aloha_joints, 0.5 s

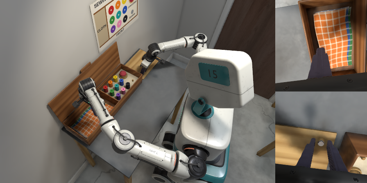R joints 106 72 -102 112 -96 82 -126, 470 -371 34, 25 -6 -97, 23 97 0, 33. L joints 104 8 -89 45 99 -102 -65, 591 95 131, 0 0 -100, 97 -24 0, 0. Torso joints 205. Base. Camera 200 529 1107, 19 -55 -81, -94 -34 1
[1.820, 0.134, -1.561, 0.793, 1.720, -1.775, -1.134, 0.00, 1.844, 1.259, -1.779, 1.953, -1.683, 1.432, -2.206, 0.25, 0.205, 0.000, 0.000, 0.000]

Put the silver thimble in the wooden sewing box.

[1.823, 0.132, -1.560, 0.789, 1.721, -1.778, -1.135, 0.00, 1.890, 1.258, -1.850, 1.957, -1.682, 1.400, -2.200, 0.23, 0.204, 0.000, 0.000, 0.000]
